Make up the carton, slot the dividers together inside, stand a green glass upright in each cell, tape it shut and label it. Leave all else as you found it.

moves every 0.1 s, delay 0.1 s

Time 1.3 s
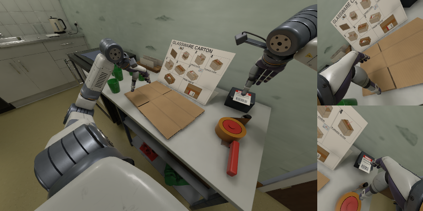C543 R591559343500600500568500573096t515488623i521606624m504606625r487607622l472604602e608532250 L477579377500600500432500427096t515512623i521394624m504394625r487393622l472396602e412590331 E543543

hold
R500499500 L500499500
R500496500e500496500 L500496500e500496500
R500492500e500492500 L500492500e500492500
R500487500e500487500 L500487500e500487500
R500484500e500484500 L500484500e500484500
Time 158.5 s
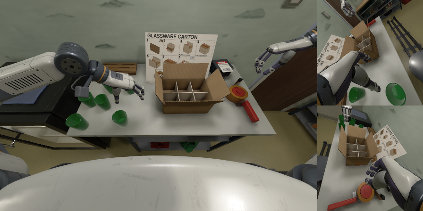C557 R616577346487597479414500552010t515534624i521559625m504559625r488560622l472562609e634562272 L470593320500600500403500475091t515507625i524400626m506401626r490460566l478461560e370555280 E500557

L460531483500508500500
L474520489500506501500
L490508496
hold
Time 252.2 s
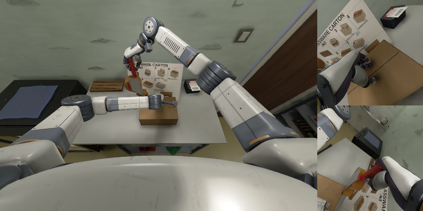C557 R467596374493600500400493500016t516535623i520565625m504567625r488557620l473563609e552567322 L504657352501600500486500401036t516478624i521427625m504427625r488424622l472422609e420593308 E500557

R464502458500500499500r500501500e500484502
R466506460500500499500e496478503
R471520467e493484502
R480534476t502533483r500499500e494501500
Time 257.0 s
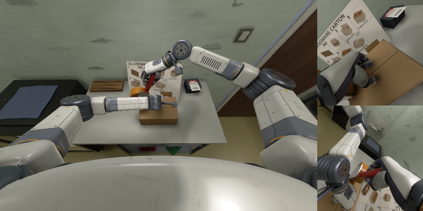C557 R490601351480598500402480500017t515535623i523566625m505567625r487557620l473563609e593568314 L504655350500600501485501401039t515480624i521426625m504425625r488424622l472422609e419593308 E500557

Rr500501500 L493501448510512498500e474506484
R499502500500500499500 L492503445511513497500e474509480
L494508454508511498500
Rt503532485r500499500 L497514475504506499500
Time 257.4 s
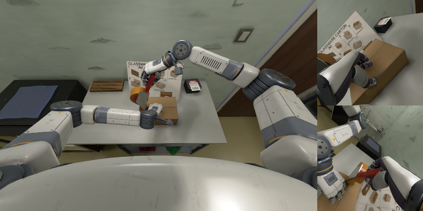C557 R490601352480598501402480500017t515535623i523566625m505567625r487557620l473563609e594568314 L501655331505599514470515406041t515481624i521426625m504425625r488424622l472422609e410595303 E500557

R507503501499500500500 L500516492
R518504501499500502500 L500510499500501500500
R527504500500500503500t504532484i497475490r500501500e522505487 Li500499500
R531505500500500504500e524505485 Lm500499501
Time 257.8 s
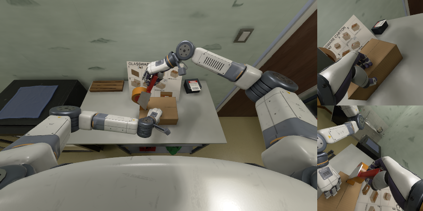C557 R494602352478598500402478500017t515535623i523566625m505567625r487556620l473563609e596569312 L501659327506598518467519408041t515481624i521426625m504425625r488424622l472422609e408598299 E500557

R532505500500500504500
R532505501500500503500r500499500 Lm500499501
R533504501499500503500
R534504502499500502500
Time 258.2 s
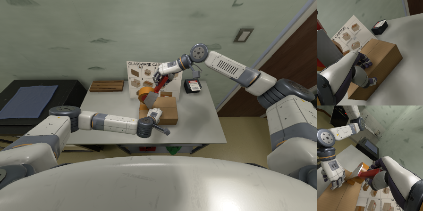C557 R506603351472596501404472500016t516535623i521566625m505567624r487557620l473563609e606572306 L501658327506598518466519408041t515481624i521425625m504425625r488424622l472422609e407598299 E500557

R536504501499500502500m500484493r500501500
R536505501500500502500e519501482
R536505501500500502500e519498482 Li501499501
R536505502499500502500r500499500 Lm500499502
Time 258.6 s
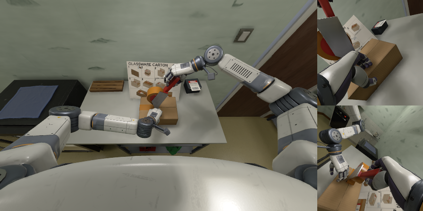C557 R520604351468595501405468500016t516535623i521566625m504567624r487557620l473563609e614574298 L501659327506598518466519408041t515481624i521425625m504425625r488424622l472422609e407598299 E500557

R536505502499500502500
R537505502
R536505502500500501500r500501500 Lm500499501
R536505502500500502500 Lm500498501
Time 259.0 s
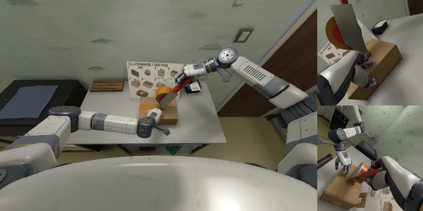C557 R534605351464593501407464500016t515535623i521566625m504567624r487556620l473563609e621574290 L501659327506598518466519408041t515481624i521425626m504425625r488424622l472422609e407598299 E500557

R535506501499500502500
R535506501499499502500r500499500
R535506502499500502500e509497488
R534507502499500502500e508496489 Li500500499
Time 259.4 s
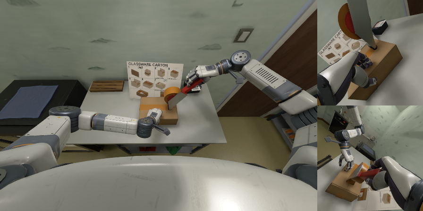C557 R548606351459591500409459499016t516535623i521566625m504567624r487557620l473563609e626575284 L501659327506598518466519408042t515481624i521424626m504425625r488424622l472422609e407598299 E500557

R534507502500500502500t504531485r500501500e507497490
R534507501500500503500
R531507501499500507500
R527507501499500514500r500499500 Lm500498502
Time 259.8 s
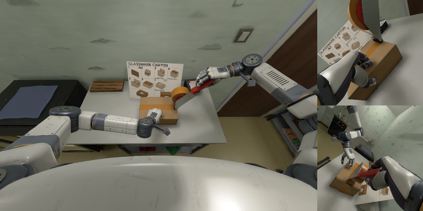C557 R561608351453588501412453500016t516535623i521566625m504567624r487557620l473563609e629574279 L501659327506598518466519408041t515481624i521425625m504425625r488424622l472422609e407598299 E500557

R524506501500500520500
R523505501500500523500e492525495
R522505500500500523500t504533484i499478491r500501500e487531498
R521509499499500521500e484531501 Lm501497502
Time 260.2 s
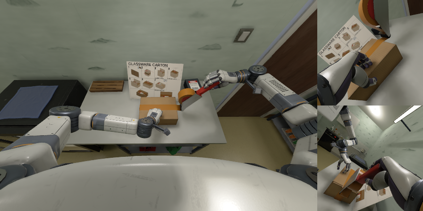C557 R570610351431572500428431500016t515534623i520565625m504565624r487556620l473563609e627580275 L501659327506598518466519408041t515482624i521425625m504426625r488424622l472422609e407598299 E500557

R520513500499500518500e482528504
R519521501500500512500i501477491r500499500e480526508 Lm501497502
R514525501500500509500e479522510
R507522501500499509500e479518511
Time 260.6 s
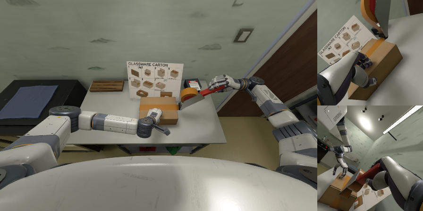C557 R578616351418557501443418500016t515534623i519565625m504565624r487557620l473563609e621592277 L501658327506598518466519408041t515482624i521425625m504425625r488424622l472422609e407598299 E500557

R497515501500499511500r500501500 Lm500496502
R486508501500500514500
R484503500500500513500e481518503
R487503500t505535484i501479492m501487494r500499500e486514501
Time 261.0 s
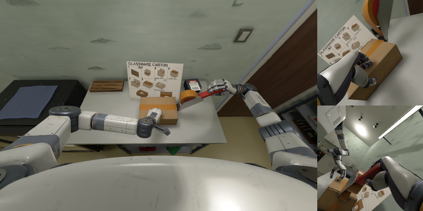C557 R577621351411546501454411500016t515533623i519563625m504564624r487557620l473563609e614598280 L501658327506598518467519408041t515482624i521425625m504425625r488424622l472422609e407598299 E500557

Re491508501
Lm501496502
R492501500499499504500t507536483i498482492m500488494r500501500
Lm501497502
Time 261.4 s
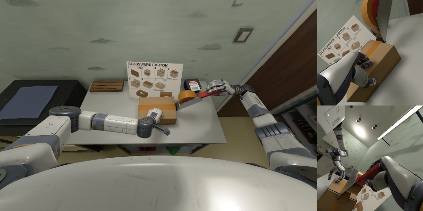C557 R575621351410543501457410500016t514532623i522562625m505564624r487556620l473563609e611601280 L500659327506598518467519408042t515482624i521425625m504424625r488424622l472422609e407598299 E500557

Lm501497502
R492503501t508536483r500499500 Lm501497503
R491508502
R489514503500498504500
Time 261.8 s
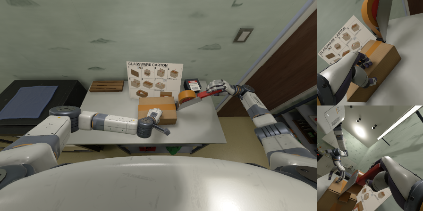C557 R575621351410543501457410500016t513532623i519562624m505564624r487557620l473563609e611601280 L500659327506598518467519408042t515482624i521425625m504424625r488424622l472422609e407598299 E500557

R487519503t507538481i501481492m500491496r500501500
R485521504499498504500
R486522504499498503500 L499506501
R488522503499497500500m500488496r500499500 Lm500497501
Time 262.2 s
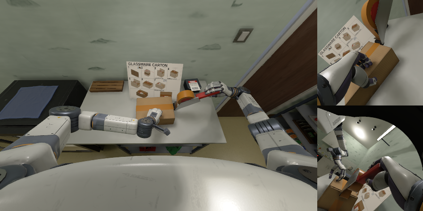C557 R574626352408540500460408499016t514535622i522565625m505566624r487557620l473563609e606602285 L500659327506598518467519408042t515482624i521425625m504425626r488424622l472422609e407598299 E500557

R498515502499498493500
R507505502500498485500
R506487502500499480500m500489497r500501501
R502469501500500479500e539483474
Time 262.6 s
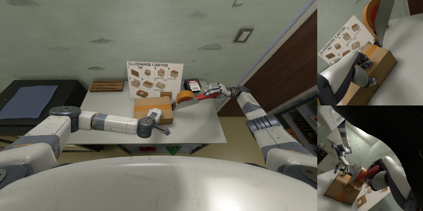C557 R576630353414551498449414499016t517534623i522564625m505565624r487556620l473563609e606600288 L501659327506598518466519408042t515482624i521425625m504424625r488424622l472422609e407598299 E500557

R497456499501500481500i498480493r500503501e539477475
R493450499501500482500e532473483
R490448500501500482500e525472490 Lm500498501
R490451502501500483500t507537480r500499499e519472496
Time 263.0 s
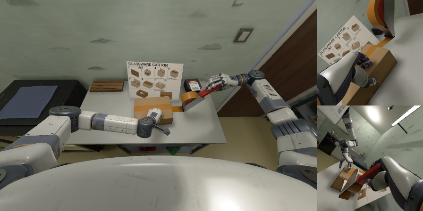C557 R575614353432573498427432498016t514533623i522564625m504566625r487559621l473563609e619592279 L501659327506598518466519408042t515482624i521425625m504424625r488424622l472422609e407598299 E500557

R493462504502500484500 L499503500
R497476506505498485500m500488495r500497499 L497499500m501499502
R501497511508496486500 L495493501499499500500
R504515515511494488500 L492487502m500501501
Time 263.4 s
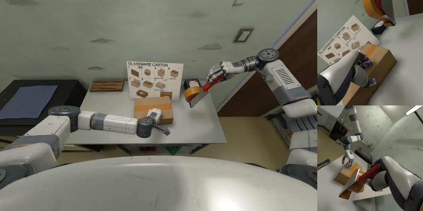C557 R573601354452588501412452493016t514534623i522564625m504566625r487557620l473563609e625581279 L500658326506598517466518408043t515482624i521425625m504422626r488424622l472422609e407598298 E500557

R506526516513493489500r500501500 L492483501499499500500m500502499e492489503
R506528516514492489500r500503501 L492483500e493488504
R507529516514493488500 L492483499500499500500e492489502
R507528515513493488500r500499500 L491483499
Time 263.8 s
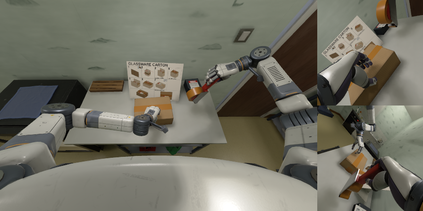C557 R576611360465593512408468479016t514534623i522564625m504566625r487557620l473563609e622581284 L497652327506598516468517407042t515482624i521425625m505424626r488424622l472422609e404594299 E500557

R506524513512494490500 L484486502499501501500
R504519509509495493500 L475491507498503501500t500503500i500497500m499497499r500497500l500497500
R503513504506497496500r500501500 L462497512496506502500
R502507500504499499500 L452502516495508503500t500505500i500495500m500495499r500495500l500495500e459466483
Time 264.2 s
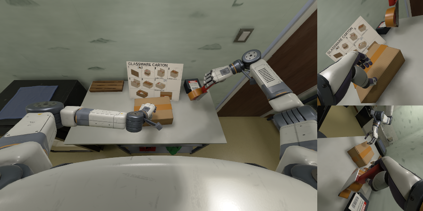C557 R579622366477594524407486467016t514534623i522564625m504566625r487557621l473563609e619583286 L491647328505599515466516407043t515482624i521424625m504424626r488423622l472422609e397589298 E500557

R501504498 L446505518495509503500t500504500m500496500e459461480
R501503497502501501500r500499500 L445505518494510503500t500505500i500495500m500495500r500495500l500495500
R501504498502500501500 L447505518494510503500t500504500
R501504498502500501500 L447505518494510503500t500505500i500495500m500496500r500495500l500496500
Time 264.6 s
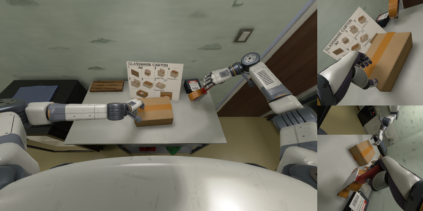C557 R580625366478594528406488467016t514534623i522564625m504566625r487558621l473563609e620584285 L468649335502600506453506412055t515488624i521418625m504418625r488417622l472415609e381575290 E500557

R501504498502500501500r500501500 L447505519494510503500r500497500
R501504497502500501500 L447505519495510503500t500505500i500496500m500495500r500496500l500497500e487468491
R501504498502500501500 L448505518495510503500l501499500e493467498
R501503498502500501500m500487494r500499500 L452504516495509503500l501498500
